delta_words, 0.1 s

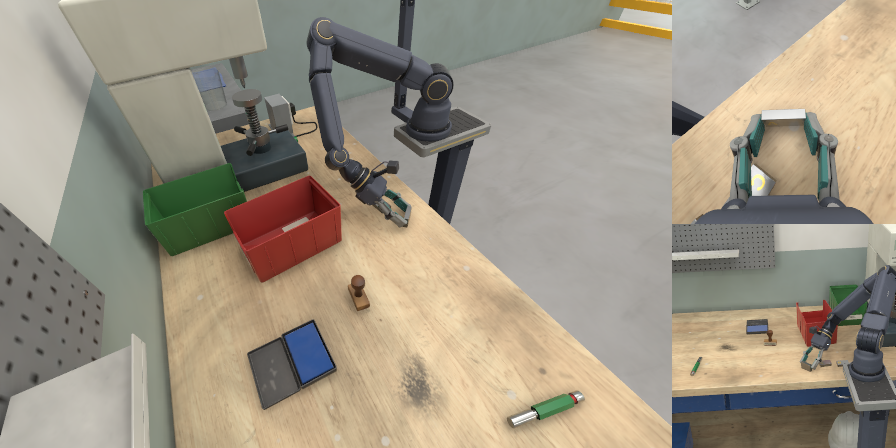R 136 573 591, 72 64 -26, -34 -1 -94, 49. Camera 596, -5 71 70, 100 7 0

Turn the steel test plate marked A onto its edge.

R right 0 tipaway 0 open 22
